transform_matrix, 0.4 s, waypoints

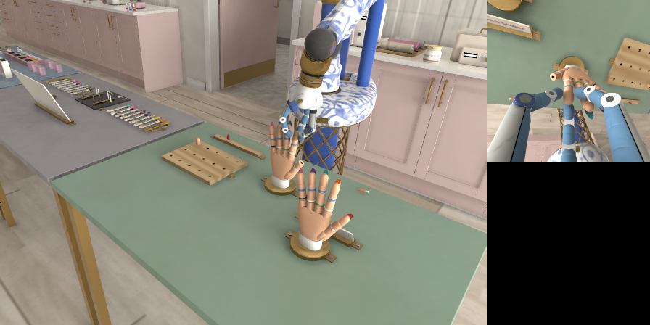R 553 23 200, -4 -15 -99, -61 -78 14, 22, tips 0 -19 146, 17 9 146, -16 10 146. Base. Camera 1477 210 622, -82 -31 -49, -36 93 2
matrix: 0.790 -0.612 -0.043 0.553 -0.610 -0.778 -0.149 0.023 0.058 0.144 -0.988 0.200; gripper: 0.022; thumb: 0.000 -0.019 0.146; index: 0.017 0.009 0.146; middle: -0.016 0.010 0.146
base: 0.000 0.000 0.000

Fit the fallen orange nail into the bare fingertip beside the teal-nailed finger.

matrix: 0.837 -0.546 -0.037 0.553 -0.544 -0.825 -0.150 0.033 0.051 0.145 -0.988 0.233; gripper: 0.024; thumb: 0.000 -0.021 0.147; index: 0.018 0.010 0.146; middle: -0.017 0.010 0.146
